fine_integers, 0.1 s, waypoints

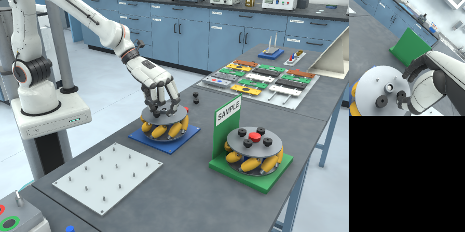R 569 333 125, 9 5 -100, 88 46 10, 53, tips 21 30 176, 34 104 178, 9 105 178, -14 57 93, -31 56 84. Camera 1399 -117 616, -75 45 -48, 53 85 -2
56910,33319,12523,15945,26432,1304,5341,2090,2958,17609,3372,10408,17790,883,10450,17771,-1378,5694,9347,-3056,5553,8431

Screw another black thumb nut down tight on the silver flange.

56789,33163,11946,15070,26992,1126,4370,2189,2737,17680,3372,9173,17791,881,9116,17771,-1387,5649,9300,-3016,5572,8272
